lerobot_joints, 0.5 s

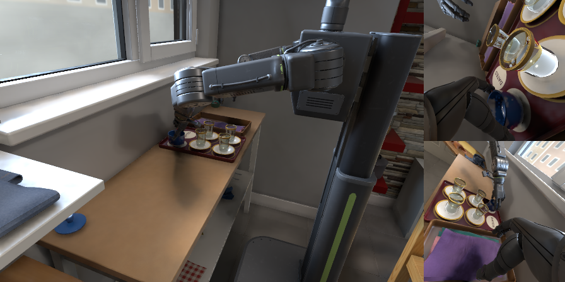R joints 75 85 -92 110 108 -44 -43, 436 -332 151, 0 0 -100, 57 82 0, 70, tips 13 -2 105, 20 80 106, 6 81 105, -8 34 55, -18 33 50. L joints 78 16 -111 79 58 -23 -5, 571 -49 55, 42 6 -91, -13 99 0, 81, tips 12 10 103, 20 -89 104, 6 -89 106, -9 -34 55, -18 -34 49. Torso joints 746. Base. Camera 107 874 514, 28 -86 -43, -94 -34 5
{"right_j1.pos": 75.0, "right_j2.pos": 85.0, "right_j3.pos": -92.0, "right_j4.pos": 109.8, "right_j5.pos": 107.9, "right_j6.pos": -43.8, "right_j7.pos": -42.7, "right_grip.pos": 87, "right_thumb_x.pos": 12.6, "right_thumb_y.pos": -1.9, "right_thumb_z.pos": 104.7, "right_index_x.pos": 20.2, "right_index_y.pos": 80.2, "right_index_z.pos": 105.6, "right_middle_x.pos": 5.7, "right_middle_y.pos": 80.7, "right_middle_z.pos": 105.1, "right_ring_x.pos": -7.9, "right_ring_y.pos": 33.8, "right_ring_z.pos": 55.3, "right_little_x.pos": -17.7, "right_little_y.pos": 32.5, "right_little_z.pos": 49.9, "left_j1.pos": 77.7, "left_j2.pos": 15.8, "left_j3.pos": -110.8, "left_j4.pos": 78.6, "left_j5.pos": 57.6, "left_j6.pos": -23.3, "left_j7.pos": -5.0, "left_grip.pos": 100, "left_thumb_x.pos": 12.5, "left_thumb_y.pos": 10.4, "left_thumb_z.pos": 103.2, "left_index_x.pos": 19.9, "left_index_y.pos": -89.1, "left_index_z.pos": 104.3, "left_middle_x.pos": 5.6, "left_middle_y.pos": -89.1, "left_middle_z.pos": 105.8, "left_ring_x.pos": -8.6, "left_ring_y.pos": -34.3, "left_ring_z.pos": 55.1, "left_little_x.pos": -18.4, "left_little_y.pos": -33.5, "left_little_z.pos": 49.2, "t1.pos": 746.0, "forward.pos": 0.0, "left.pos": 0.0, "turn_left.pos": 0.0}

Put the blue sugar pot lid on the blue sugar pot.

{"right_j1.pos": 75.0, "right_j2.pos": 85.0, "right_j3.pos": -92.0, "right_j4.pos": 109.8, "right_j5.pos": 107.9, "right_j6.pos": -43.8, "right_j7.pos": -42.7, "right_grip.pos": 86, "right_thumb_x.pos": 12.7, "right_thumb_y.pos": -1.9, "right_thumb_z.pos": 104.7, "right_index_x.pos": 20.2, "right_index_y.pos": 80.3, "right_index_z.pos": 105.6, "right_middle_x.pos": 5.6, "right_middle_y.pos": 80.1, "right_middle_z.pos": 105.1, "right_ring_x.pos": -7.9, "right_ring_y.pos": 33.8, "right_ring_z.pos": 55.4, "right_little_x.pos": -17.6, "right_little_y.pos": 32.5, "right_little_z.pos": 49.9, "left_j1.pos": 81.1, "left_j2.pos": 21.3, "left_j3.pos": -108.7, "left_j4.pos": 87.1, "left_j5.pos": 56.4, "left_j6.pos": -27.5, "left_j7.pos": -1.7, "left_grip.pos": 100, "left_thumb_x.pos": 12.5, "left_thumb_y.pos": 9.4, "left_thumb_z.pos": 103.2, "left_index_x.pos": 19.9, "left_index_y.pos": -88.1, "left_index_z.pos": 104.3, "left_middle_x.pos": 5.6, "left_middle_y.pos": -88.1, "left_middle_z.pos": 104.8, "left_ring_x.pos": -8.7, "left_ring_y.pos": -34.3, "left_ring_z.pos": 55.2, "left_little_x.pos": -18.3, "left_little_y.pos": -33.6, "left_little_z.pos": 49.0, "t1.pos": 746.0, "forward.pos": 0.0, "left.pos": -0.1, "turn_left.pos": 0.0}
